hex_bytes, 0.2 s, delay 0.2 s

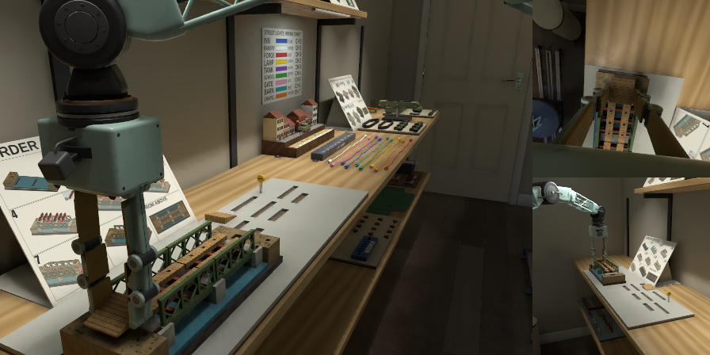R -195 320 506, 0 100 0, -89 -1 45, 57. Camera 430, 0 29 96, 100 0 0

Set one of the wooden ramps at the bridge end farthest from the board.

7F880482980D8197FFB36
